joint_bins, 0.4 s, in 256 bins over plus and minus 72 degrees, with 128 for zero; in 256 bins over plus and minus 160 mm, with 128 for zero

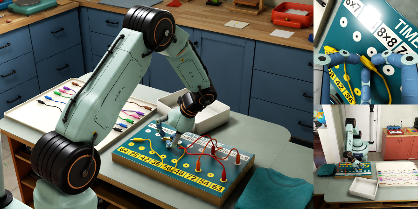R joints 7 36 100 40 51 44, 467 59 848, -7 50 -87, 14 -85 -50, 24, tips 0 -20 133, 17 10 132, -17 10 132. Torso joints 248. Base. Camera -538 -620 1669, 71 51 -49, 57 -82 -2

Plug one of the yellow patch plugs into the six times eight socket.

128 128 128 128 128 128 43 128 128 128 128 128 128 128 128 128 128 128 128 128
